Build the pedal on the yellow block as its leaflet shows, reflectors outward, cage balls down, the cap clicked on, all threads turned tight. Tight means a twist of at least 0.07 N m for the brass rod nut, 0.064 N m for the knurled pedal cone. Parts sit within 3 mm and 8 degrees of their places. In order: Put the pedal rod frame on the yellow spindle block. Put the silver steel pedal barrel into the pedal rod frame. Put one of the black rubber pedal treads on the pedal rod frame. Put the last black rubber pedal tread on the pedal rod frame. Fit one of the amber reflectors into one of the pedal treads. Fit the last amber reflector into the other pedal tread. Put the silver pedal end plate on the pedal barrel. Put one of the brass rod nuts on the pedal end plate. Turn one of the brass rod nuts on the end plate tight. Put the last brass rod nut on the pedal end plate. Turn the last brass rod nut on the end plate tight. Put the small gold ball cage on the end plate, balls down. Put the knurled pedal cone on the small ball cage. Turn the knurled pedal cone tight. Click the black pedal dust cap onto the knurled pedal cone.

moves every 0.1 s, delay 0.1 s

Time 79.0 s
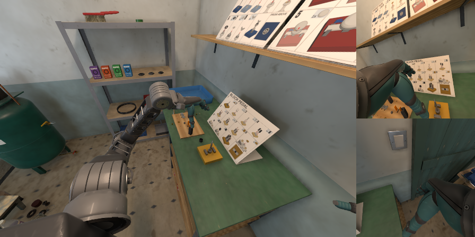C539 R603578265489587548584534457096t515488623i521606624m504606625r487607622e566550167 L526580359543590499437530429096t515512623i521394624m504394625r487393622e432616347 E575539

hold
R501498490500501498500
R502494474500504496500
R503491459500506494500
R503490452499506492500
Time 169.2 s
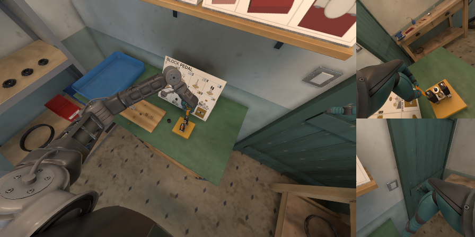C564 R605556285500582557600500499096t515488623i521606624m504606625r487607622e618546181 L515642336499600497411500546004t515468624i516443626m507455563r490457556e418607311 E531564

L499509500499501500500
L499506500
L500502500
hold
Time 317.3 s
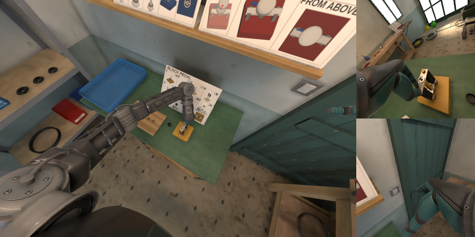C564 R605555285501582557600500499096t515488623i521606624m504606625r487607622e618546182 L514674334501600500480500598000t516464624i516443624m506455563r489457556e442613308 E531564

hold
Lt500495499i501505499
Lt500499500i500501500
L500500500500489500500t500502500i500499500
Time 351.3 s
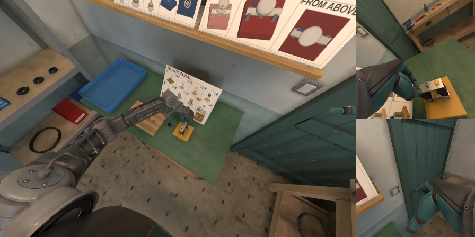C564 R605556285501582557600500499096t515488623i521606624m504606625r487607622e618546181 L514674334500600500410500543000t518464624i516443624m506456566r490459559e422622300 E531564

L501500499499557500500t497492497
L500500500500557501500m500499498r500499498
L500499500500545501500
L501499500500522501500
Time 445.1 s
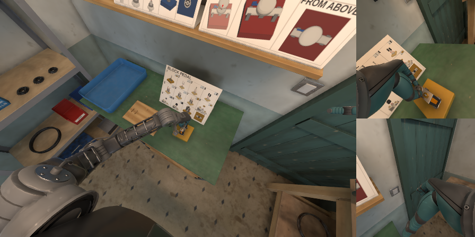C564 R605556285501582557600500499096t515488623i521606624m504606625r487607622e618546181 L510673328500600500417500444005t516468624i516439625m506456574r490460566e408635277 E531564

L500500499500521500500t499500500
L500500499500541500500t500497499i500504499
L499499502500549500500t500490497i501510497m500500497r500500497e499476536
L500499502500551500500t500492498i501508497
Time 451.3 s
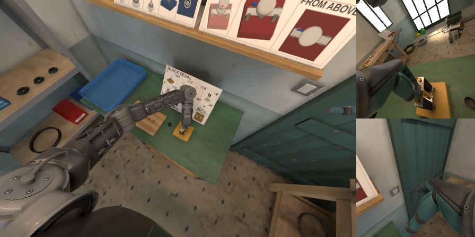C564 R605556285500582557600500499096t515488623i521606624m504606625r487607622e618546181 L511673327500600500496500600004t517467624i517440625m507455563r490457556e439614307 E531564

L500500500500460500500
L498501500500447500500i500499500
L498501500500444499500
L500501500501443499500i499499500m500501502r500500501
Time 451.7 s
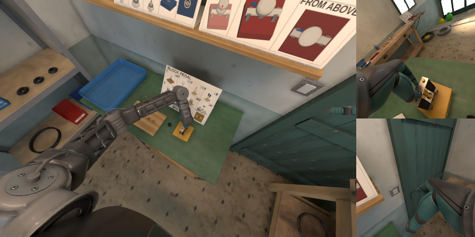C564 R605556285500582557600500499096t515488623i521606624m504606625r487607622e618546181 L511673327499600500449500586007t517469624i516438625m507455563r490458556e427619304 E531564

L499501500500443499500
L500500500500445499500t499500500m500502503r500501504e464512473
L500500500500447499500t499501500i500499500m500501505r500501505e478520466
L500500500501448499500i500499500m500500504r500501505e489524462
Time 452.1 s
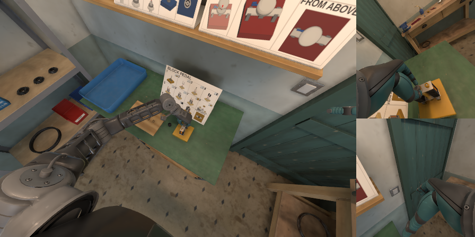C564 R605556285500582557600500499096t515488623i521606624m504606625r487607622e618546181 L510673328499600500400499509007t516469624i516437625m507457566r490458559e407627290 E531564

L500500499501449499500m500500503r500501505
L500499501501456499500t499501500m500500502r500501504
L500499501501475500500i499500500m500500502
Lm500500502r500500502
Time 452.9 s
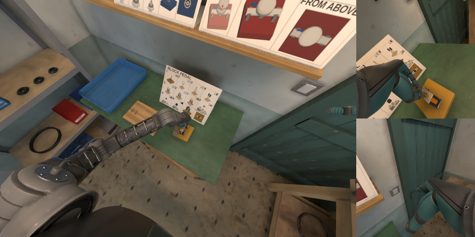C564 R605556285501582557600500499096t515488623i521606624m504606625r487607622e618546181 L510673328500600500418500443009t515470624i515436625m506457572r490460566e408635277 E531564

Lt500497500i501504500m500499502r499500500
L500501500500501500500r499500500
L500501500500509500500t500499500i500501500r501500500
L500501500500529500500t500495498i500505498m500500497r501500498
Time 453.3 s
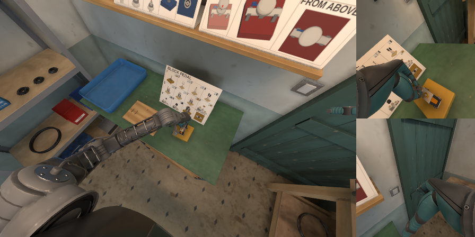C564 R605556285501582557600500499096t515488623i521606624m504606625r487607622e618546181 L510674328500600500416500446005t515468624i516439625m506456574r489460566e408634279 E531564

L499500500500545500500t501491497i501509497r500500497e494477533
L499499501500551500500m500500497
L500499500499552500500t499492498m500500497r500500497e516483531
L500499501499554500500i501508497m500500497r500500497
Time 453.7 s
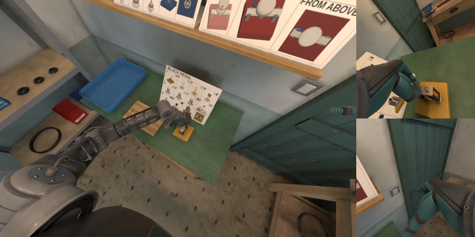C564 R605556285501582557600500499096t515488623i521606624m504606625r487607622e618546181 L510674328499600501400499508002t517466623i516441625m506456571r490460563e409625292 E531564

L501499501499556500500t497493498i502509497m500500497
L501499501500557500500m500500497r500500497
L501498501500557500500
L502498501500557500500t494493498m500500497r500499497
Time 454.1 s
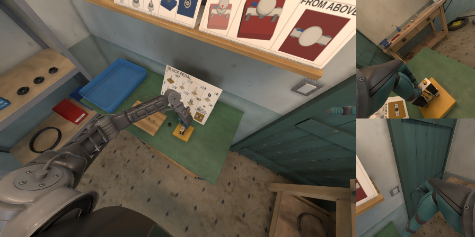C564 R605556285501582557600500499096t515488623i521606624m504606625r487607622e618546182 L510674327500600501439500579001t519465623i517442624m506456567r490460559e426619303 E531564

L503498502500553500500
L503498501500534501500m500500497r500499498
L503498500500513501500
hold
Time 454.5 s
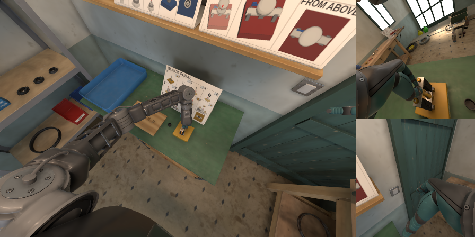C564 R605556285501582557600500499096t515488623i521606624m504606625r487607622e618546181 L510673327500600500495500600001t519465623i517442624m507456564r490458557e439615307 E531564

Lt494494498m500499499r500498499
L501500500
hold
Lt494493497i501509497
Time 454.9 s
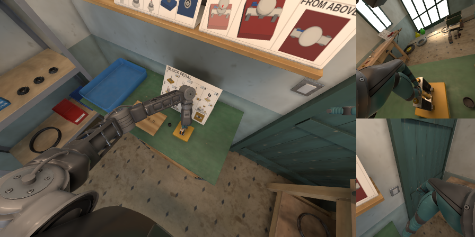C564 R605556285500582557600500499096t515488623i521606624m504606625r487607622e618546181 L509674327500600500496500600001t517464623i517442624m507455563r490456555e438615307 E531564

hold
Lt496494498i501507498
L504499500t498498499i500503499
L505498500500498500500t500501500i500499500
L505499499500481499500t500502500i500498500
L504500499500459499500
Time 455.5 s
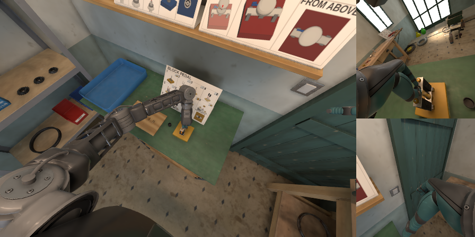C564 R605556285500582557600500499096t515488623i521606624m504606625r487607622e618546181 L510673327500600500492500600004t518466623i516440625m507455563r490456555e439615307 E531564

L500501499500446500500
L499501500500443500500
L499500500500443500500
L500500500500444499500
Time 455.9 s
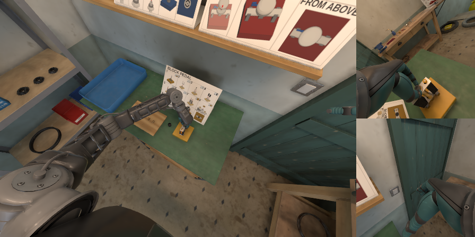C564 R605556285500582557600500499096t515488623i521606624m504606625r487607622e618546181 L510673328499600500417499555006t517468623i517439625m507455563r490456555e417623298 E531564

L500500500500445499500t500498500
L500500499500447499500
L500500499500449499500
L500500500501449499500e498523466
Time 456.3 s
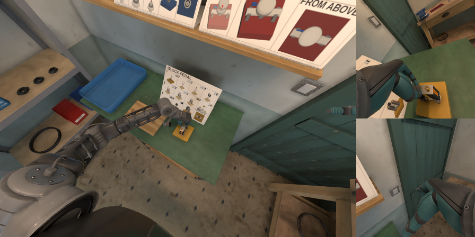C564 R605556285500582557600500499096t515488623i521606624m504606625r487607622e618546181 L510673328500600499402499479005t517467624i517439625m507455563r490456555e405628287 E531564

L500500501501458499500
L500500500501478500500t501498499
Li500501499
hold
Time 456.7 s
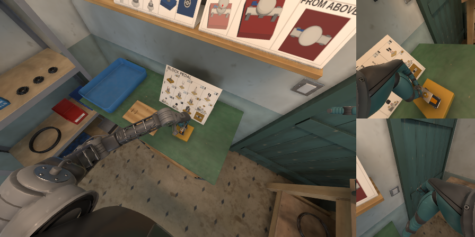C564 R605555285500582557600500499096t515488623i521606624m504606625r487607622e618546182 L510673328500600500417500444005t517467624i517439625m507455563r490456555e407633279 E531564

L500500500500500500500
L500499500500505499500
L499498500501518496500t498502501i498496501m500502509r500503507
L498498500502528493500t498498500i499500500m500502510r500503510
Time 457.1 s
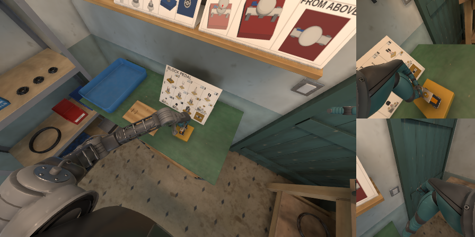C564 R605556285501582557600500499096t515488623i521606624m504606625r487607622e618546181 L510673328501600500414501450005t517467623i516439624m507455563r490457556e406633280 E531564

L497498500502531492500t499496499i500502499m500501505r500502505
L497498500502531492500t499503501i500499501m500501503r500500505
L498497501501531492500m500500502
L498497501501525494500t499505501i499497501
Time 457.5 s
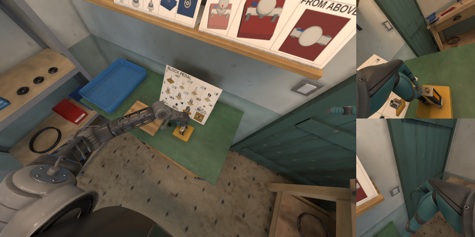C564 R605556285500582557600500499096t515488623i521606624m504606625r487607622e618546181 L510672328513599500401513493005t516468624i516437625m507458572r490460565e400625287 E531564

L499498501501513496500
L500500499500504499500t500501500m499499501
hold
Li500501500
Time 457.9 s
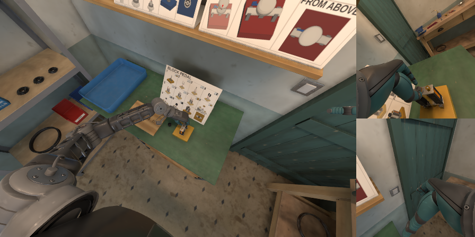C564 R605556285501582557600500499096t515488623i521606624m504606625r487607622e618546181 L510671328517598499402517511010t515471625i515435625m506457573r490459566e400623291 E531564

Lm500500501
hold
L499500501
hold
hold
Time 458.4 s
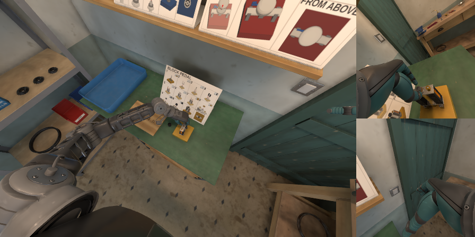C564 R605556285501582557600500499096t515488623i521606624m504606625r487607622e618546181 L509671328517598499402517511010t515471625i515436625m506457574r490459566e400623291 E531564

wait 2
Lt500503501i500495501m500500503
Lt500515502i501485503m499499517
Lt500528501i503472502m498481540
Lt500533498i507468498m499450545
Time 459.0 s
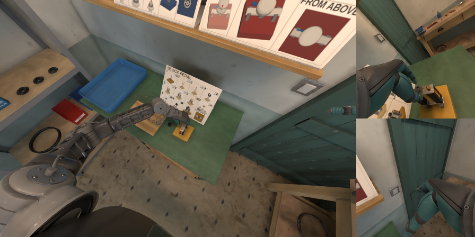C564 R605556285501582557600500499096t515488623i521606624m504606625r487607622e618546181 L509671328517598499402517511034t515485627i516419628m505455595r490459566e400623291 E531564

Lt501524497i505481497m500441530
Lt500514498i505487497m502457510
Lt500507498m502481500
Lm501494499
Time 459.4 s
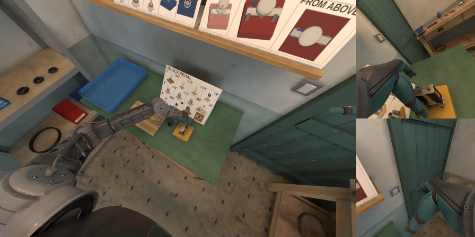C564 R605556285501582557600500499096t515488623i521606624m504606625r487607622e618546181 L509671328517598499402517511096t515509624i522400626m506397626r490459566e400623291 E531564

Lt500496501i501501500m500502500
Lt500483501i501511500m500512500
Lt500483501
Lt500487500i500507499m500511500
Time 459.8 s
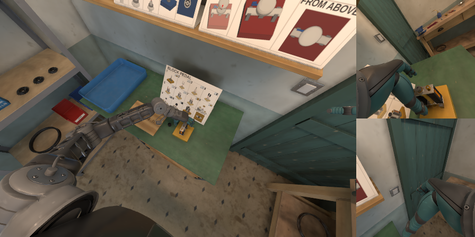C564 R605556285501582557600500499096t515488623i521606624m504606625r487607622e618546181 L509671328517598499402517511076t515497624i524407626m506404625r490459566e400623291 E531564

Lt500487500i500509499m500512500
Lt500486500i500512500m500512500
Lt500486500i500512500m500512500
Lt500490500i500512500m500512500
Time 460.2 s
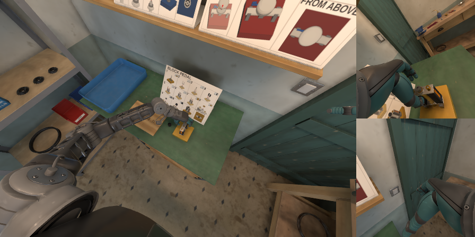C564 R605556285501582557600500499096t515488623i521606624m504606625r487607622e618546181 L509671328517598499402517511048t515482624i524419625m506419626r490459566e400623291 E531564

Lt500492500i500512500m500512500
Lt500493500i500512500m500512500
Lt500498499i500502499m500502499r500500499
Lt500499500i500503500m500503500
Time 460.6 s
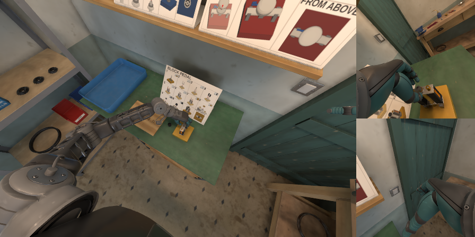C564 R605556285501582557600500499096t515488623i521606624m504606625r487607622e618546181 L509671328517598499402517511027t515473624i524431625m506431625r490459566e400623291 E531564

Lt500499500i500502500m500502500
Lt500494499i499505500m500505499r500500499
Lt500499500i500501500m500501500r500500501
Lt500496499i500502499m500502499r500501500
Lt500501500i501500500m500500501r500500501
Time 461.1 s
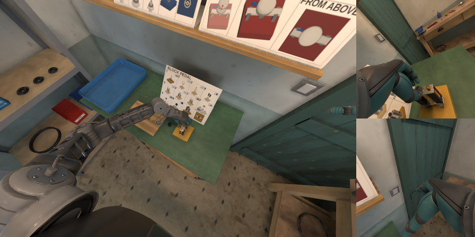C564 R605556285501582557600500499096t515488623i521606624m504606625r487607622e618546181 L509671328517598499402517511020t515470624i524435625m506435625r490460566e400623291 E531564

Lt500497500i500502500m500502500r500500499
Lt501493499i499504500m500504499r500500497
Lt500502501i500499500m500499500r500500501
Lr500500501
L500501500r500500502
L500503500
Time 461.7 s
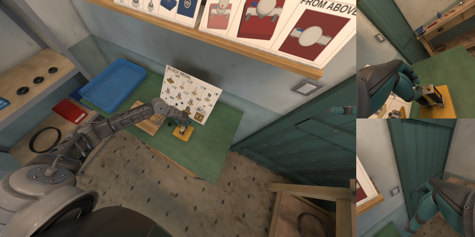C564 R605556285501582557600500499096t515488623i521606624m504606625r487607622e618546181 L509671328517598499402517511020t515470624i524435625m506435625r490460566e400623291 E531564

L500506499500501500500
L499505499
hold
hold
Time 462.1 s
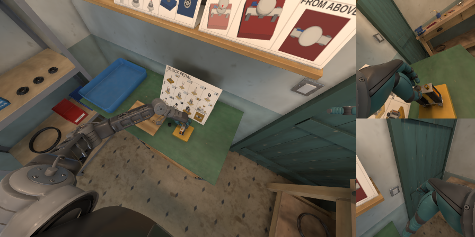C564 R605556285501582557600500499096t515488623i521606624m504606625r487607622e618546181 L509673328517598498402517512022t515471625i524435625m506434625r490460566e400623290 E531564

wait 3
Lt500494500i500504500m500505500
hold
Lt500494500i500504500m500505500
Lt500495500i500504500
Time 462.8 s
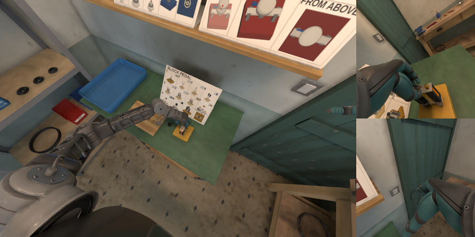C564 R605556285501582557600500499096t515488623i521606624m504606625r487607622e618546181 L509673328517598498402517512014t515466625i524438625m506438626r490460566e400623290 E531564

Lt500495500i500504501m500500499
L500501500t500495499i500504500
Lt500497499i499501499m500503499
Lt501489496i498505498m500508498r500500498
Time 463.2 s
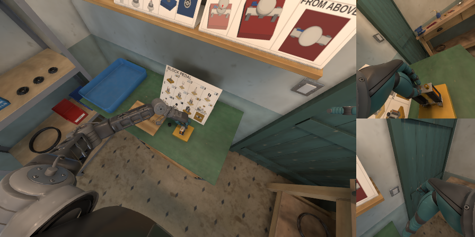C564 R605556285501582557600500499096t515488623i521606624m504606625r487607622e618546181 L509673328517598498402517512009t515463625i524441625m506438625r490460566e400623290 E531564

Lt502483494i498508497m500510497r500500497
Lr500500497
Lm499509496r500500497
Lt501484494r500500497
Lr500500497
hold
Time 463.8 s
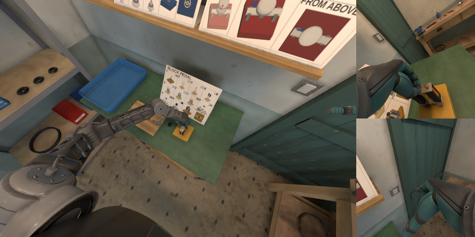C564 R605556285500582557600500499096t515488623i521606624m504606625r487607622e618546181 L509673328517599498402517512006t515462624i524442625m506440625r490460561e400623290 E531564

Lr500499497
hold
Lt501483493i498508497m500510496r500499497
Lr500499498
hold
Lr500499499
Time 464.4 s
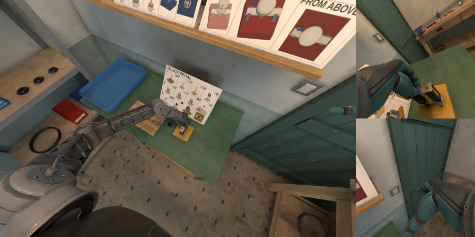C564 R605556285500582557600500499096t515488623i521606624m504606625r487607622e618546181 L509673328517599498402517512006t515462624i523442625m506440625r490458556e400623290 E531564

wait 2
L501499501500509499500
L501499502500518499500
L501500502500522500500
L502500502500523500500t500480492i499510496m500510495
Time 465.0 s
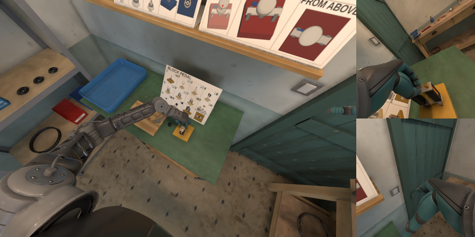C564 R605556285501582557600500499096t515488623i521606624m504606625r487607622e618546182 L509673328518598496405518524006t516462624i523442625m506440625r490457556e403623292 E531564

L502500501500523500500t499478491i498511496m500511495
L501500501500523500500
L501500500500523500500t497478491
L501500500499521500500t496479491i498513495m499509496
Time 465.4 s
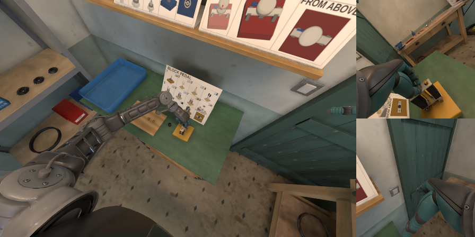C564 R605556285501582557600500499096t515488623i521606624m504606625r487607622e618546181 L510673328515598490421518558005t519461624i523441626m506442625r490457556e415621299 E531564

L501500499499513501500
hold
Lt494479490m501508496
hold
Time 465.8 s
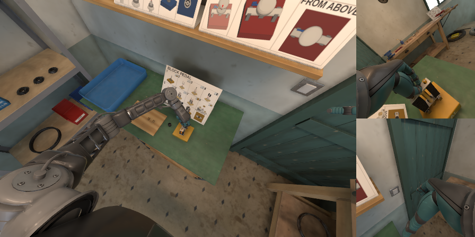C564 R605556285501582557600500499096t515488623i521606624m504606625r487607622e618546181 L510673328513598487431518570003t519461624i524442625m505443624r490457556e419620301 E531564

Lt493479491i498511496
hold
hold
hold
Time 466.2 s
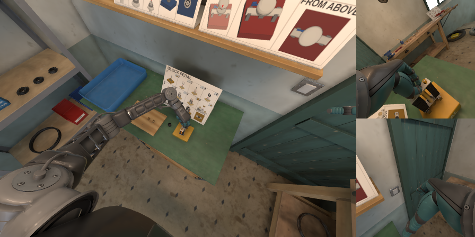C564 R605556285500582557600500499096t515488623i521606624m504606625r487607622e618546181 L510673328512598487431518570004t519461624i525443625m506442625r490457556e419620301 E531564

Lt495489496i498505498m500504498
Lt501500500i500499500m500501500
Lt500502500i500498500m500498500
Lt500504500i500496500m500496500
Lt497508500i500493500m500492500r500501502
Lt496509500m500492500r500501505
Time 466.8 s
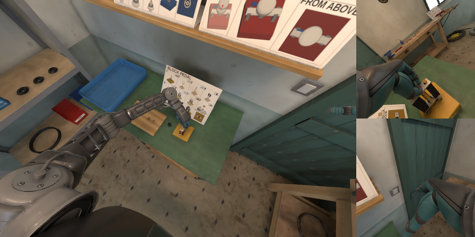C564 R605556285501582557600500499096t515488623i521606624m504606625r487607622e618546181 L510673328512598487431518570014t519466624i525438625m506437625r490458556e419620301 E531564

Lt496507500i499497500m500497500r500501505
Lt497502500r500501506
Lr500501505
Lr500501504
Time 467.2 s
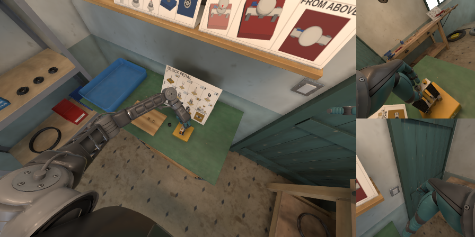C564 R605556285501582557600500499096t515488623i521606624m504606625r487607622e618546181 L510673328513598487431518570023t515472624i524435625m506434625r490459562e419620301 E531564

hold
Lr500500501
Lr500500501
L500500500500494500500
L499500499501482500500
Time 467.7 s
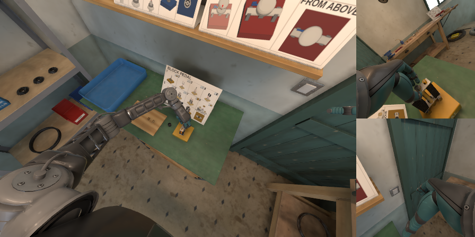C564 R605555285501582557600500499096t515488623i521606624m504606625r487607622e618546181 L510673328513598488428518567022t515472624i524435625m506434625r490460566e418621301 E531564

L498500498501473500500
L498500498500470499500
L500500499500470499500
L500500499500471499500
